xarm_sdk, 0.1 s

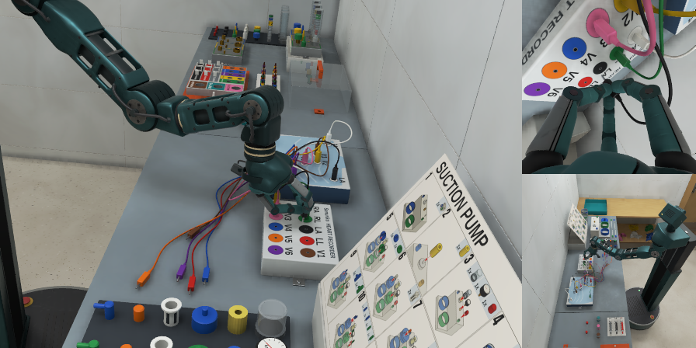R 587 -364 102, 66 1 -75, 74 14 65, 3, tips 0 -4 149, 11 6 150, -11 6 150. Base. Camera 242 -1289 705, 23 85 -48, 97 -22 9
arm.set_servo_cartesian([586.9, -364.1, 101.8, 139.1, 5.0, 96.6])
arm.set_gripper_position(17)
arm.move_thumb(0.0, -3.9, 149.2)
arm.move_index(10.9, 6.3, 150.4)
arm.move_middle(-11.2, 6.5, 150.2)
base.move(0.0, 0.0, 0.0)

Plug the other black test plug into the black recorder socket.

arm.set_servo_cartesian([594.7, -364.2, 91.4, 138.8, 5.0, 96.3])
arm.set_gripper_position(32)
arm.move_thumb(0.0, -0.1, 147.4)
arm.move_index(-18.1, -2.7, 129.9)
arm.move_middle(16.7, -2.5, 130.8)
